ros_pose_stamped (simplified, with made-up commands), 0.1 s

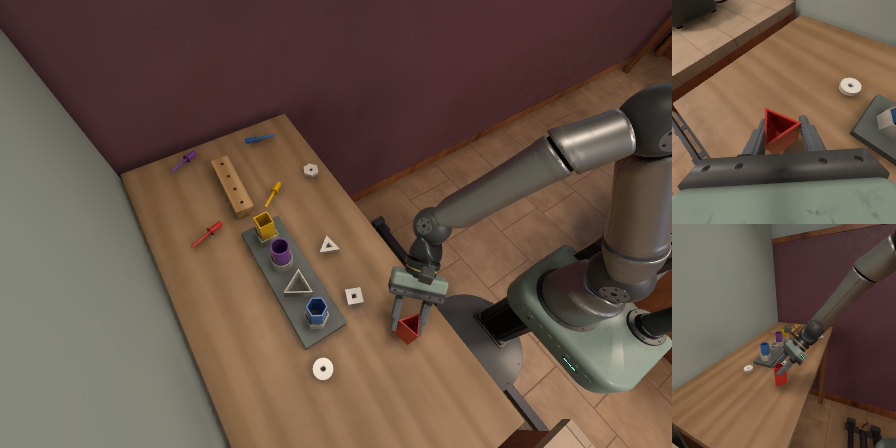R 476 -160 83, 53 54 -65, 72 -70 0, 43. Base. Camera 731 -121 788, -32 -40 -86, -84 53 6
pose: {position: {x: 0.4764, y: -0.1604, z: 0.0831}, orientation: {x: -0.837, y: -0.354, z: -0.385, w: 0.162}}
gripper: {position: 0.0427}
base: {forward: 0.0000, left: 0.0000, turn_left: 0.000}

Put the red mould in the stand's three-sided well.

pose: {position: {x: 0.4767, y: -0.1614, z: 0.1260}, orientation: {x: -0.836, y: -0.354, z: -0.385, w: 0.163}}
gripper: {position: 0.0358}
